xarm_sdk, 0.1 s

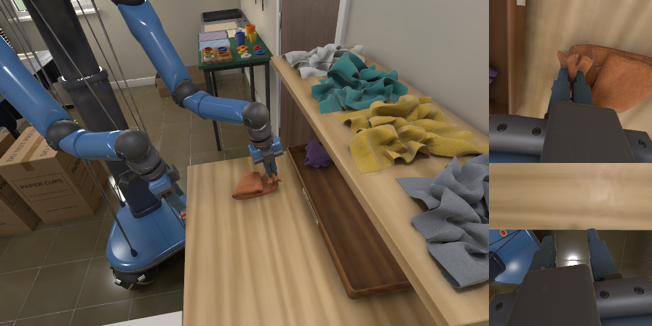R 562 51 104, 8 25 -97, 95 -31 -1, 44. L 614 358 64, 11 16 -98, -39 -90 -19, 8. Base. Camera 1118 -66 668, -64 41 -65, 59 80 -8
right.set_servo_cartesian([561.5, 50.5, 103.8, -179.7, -15.2, 72.1])
right.set_gripper_position(396)
left.set_servo_cartesian([613.7, 357.8, 64.3, -169.2, -2.3, -23.7])
left.set_gripper_position(75)
base.move(0.0, 0.0, 0.0)

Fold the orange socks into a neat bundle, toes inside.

right.set_servo_cartesian([561.4, 50.3, 104.1, -179.7, -15.2, 72.1])
left.set_servo_cartesian([605.1, 341.2, 73.7, -165.2, -2.5, -24.4])
left.set_gripper_position(70)
